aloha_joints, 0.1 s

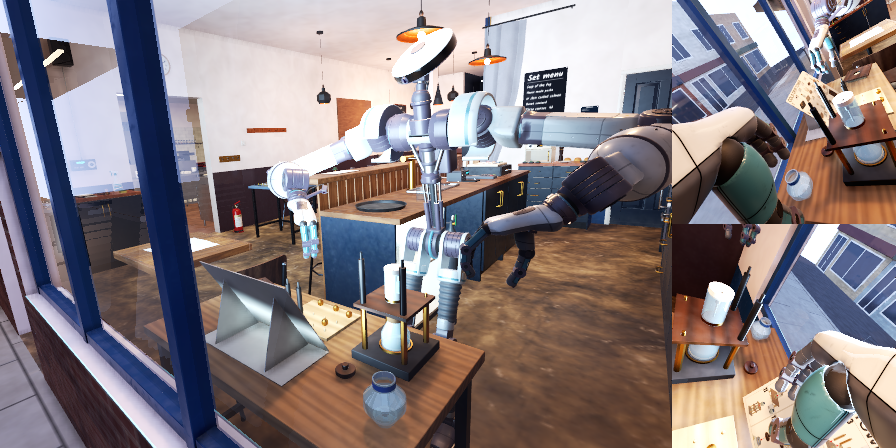R joints 60 60 -62 125 62 -55 12, 550 -136 1009, 4 4 -100, 64 76 6, 35, tips 21 30 153, 34 86 155, 9 86 155. L joints 35 84 -37 104 129 -48 -66, 562 431 1051, 13 -23 -96, -47 84 -27, 68, tips 21 -14 153, 34 -102 155, 9 -102 154. Torso joints 554. Base. Camera 1310 658 1338, -73 -65 -22, -65 76 -6
[0.617, 1.468, -0.639, 1.807, 2.258, -0.836, -1.151, 0.57, 0.021, -0.014, 0.153, 0.034, -0.102, 0.155, 0.009, -0.102, 0.154, 1.045, 1.046, -1.085, 2.184, 1.078, -0.953, 0.206, 0.30, 0.021, 0.030, 0.153, 0.034, 0.086, 0.155, 0.009, 0.086, 0.155, 0.554, 0.000, 0.000, 0.000]

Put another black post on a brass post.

[0.619, 1.469, -0.638, 1.809, 2.256, -0.837, -1.148, 0.57, 0.021, -0.014, 0.153, 0.034, -0.102, 0.155, 0.009, -0.102, 0.154, 1.007, 1.116, -1.115, 2.153, 1.100, -0.852, 0.130, 0.30, 0.021, 0.030, 0.153, 0.034, 0.086, 0.155, 0.009, 0.086, 0.155, 0.553, 0.000, 0.000, 0.000]
